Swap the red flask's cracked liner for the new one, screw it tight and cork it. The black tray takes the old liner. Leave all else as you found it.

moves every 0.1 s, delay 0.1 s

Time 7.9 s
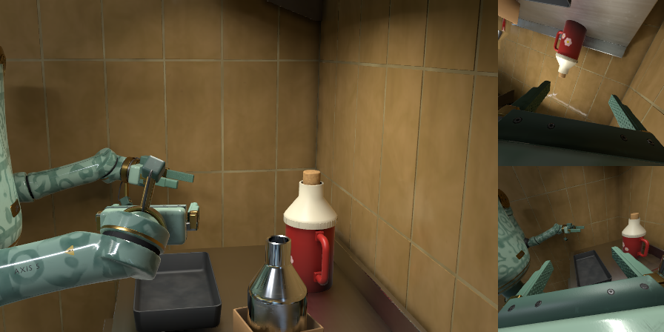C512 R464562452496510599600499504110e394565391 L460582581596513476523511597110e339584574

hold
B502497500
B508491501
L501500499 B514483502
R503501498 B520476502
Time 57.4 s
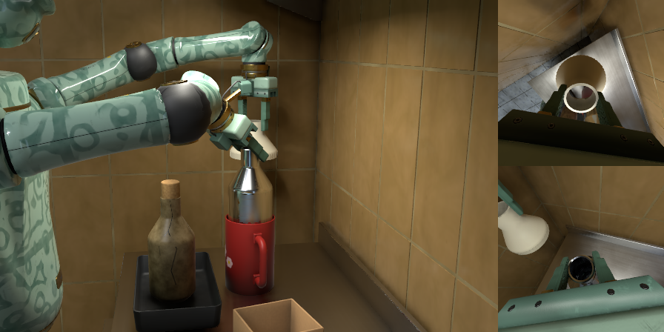C512 R505560543557567548565500424042e475523444 L503550588500600500583500445053e432507587

R499536499e501518501
R499529499e501515500
R498521499e501513499
R498515499e500509500
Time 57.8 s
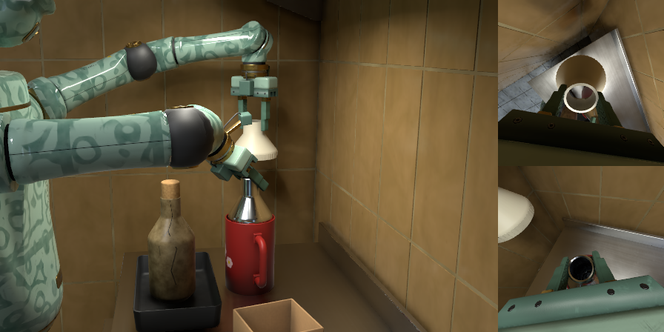C512 R505576543556567549565500424042e476532444 L503550588500600500583500445053e432507587

R499509499e500504499
R499504499
R499502499
hold
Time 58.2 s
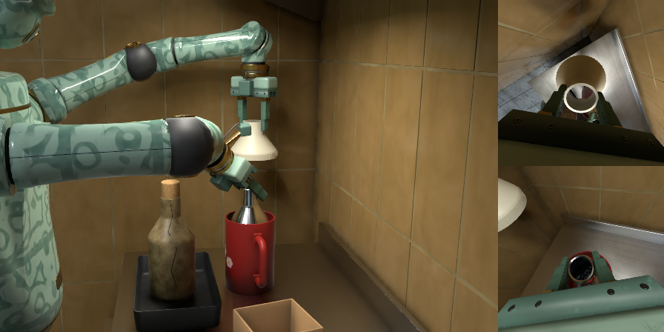C512 R505580543557567549565500424042e476534444 L503550588500600500583500445053e432508587

hold
R499502499500500500518
R499501499
hold
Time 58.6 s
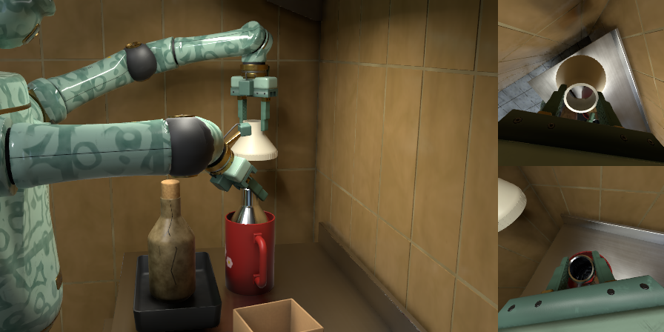C512 R505580543557567549565500424044e476534444 L503550588500600500583500445053e432508587

R499497499
R494491495
R488484489500500500490
R480477483
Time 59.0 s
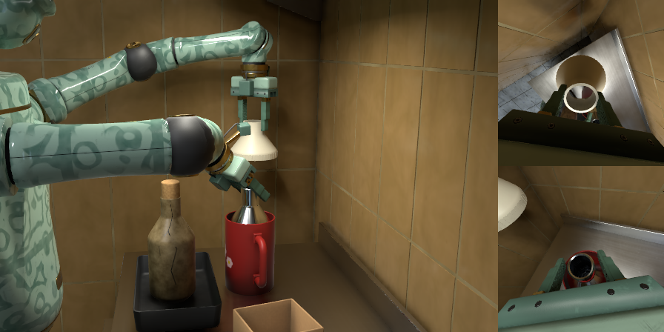C512 R504579542556567549565500424060e476533443 L503550589500600500583500445053e432508587

R477473477
R486480466499498501500
R497493456498496502500
R504508453497496503500
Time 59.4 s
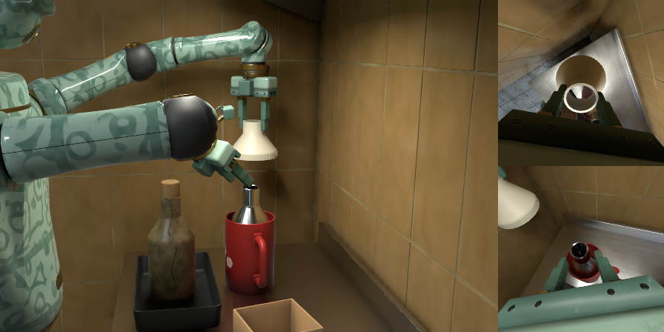C512 R497570532556567549566500425050e478526433 L503550589500600500583500445053e432508587

R505518456497496503500
R503530463497495503500
R502539470497495503500e499519468
R502544476497495502500e498522477
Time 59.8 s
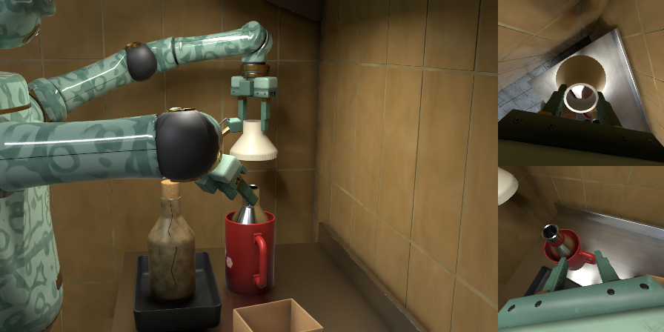C512 R498577513550571550571500430050e479530414 L503550588500600500583500445053e432508587

R502546482498496502500e497525483
R504541492499497502500
R507534501499498501500
R507523505
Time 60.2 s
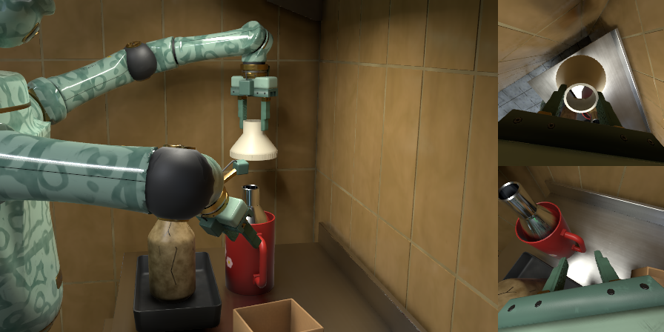C512 R500596506544574551575500434050e478540407 L503549588500600500583500445053e432507587

R505511505
R502504503
hold
hold
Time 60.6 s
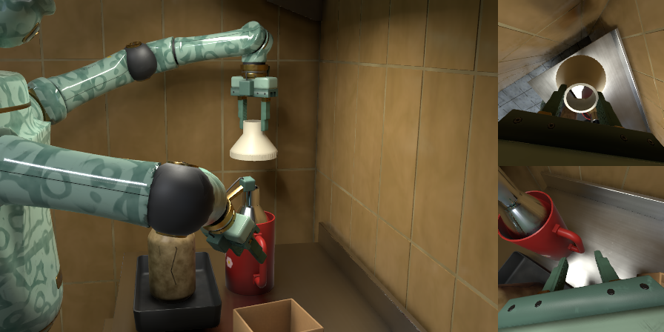C512 R502603508544574551576500435050e478545409 L503550588500600500583500445053e432507587

R500499500
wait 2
R504507505
R509515510500500500484
R511518512
